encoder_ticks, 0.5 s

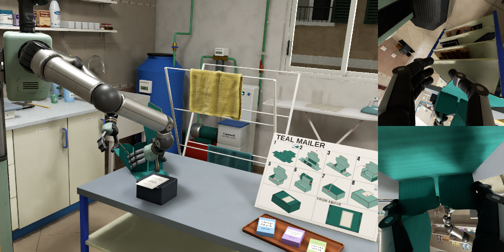R joints 61 55 -87 76 -51 38 -68, 516 -234 49, -5 77 -64, -100 -2 6, 126, tips 0 -88 137, 23 70 147, 0 76 145, -23 79 144. L joints 72 46 -111 90 -42 24 -40, 435 148 -3, -24 -58 -78, 95 1 -30, 29, tips 0 24 145, 23 -23 147, 0 -23 147, -23 -23 146. Torso joints 839. Base. Camera -35 -1772 639, 43 87 -25, 90 -43 5
2741,2674,1054,2912,1467,2480,1275,126,0,-88,137,23,70,147,0,76,145,-23,79,144,2869,2575,787,3075,1566,2322,1595,29,0,24,145,23,-23,147,0,-23,147,-23,-23,146,839,0,0,2048

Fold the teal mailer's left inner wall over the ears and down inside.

2738,2677,1055,2914,1472,2478,1274,126,0,-70,146,23,46,152,0,61,150,-23,77,145,2876,2572,781,3082,1571,2318,1607,30,0,25,145,23,-23,147,0,-23,147,-23,-23,146,838,0,0,2048
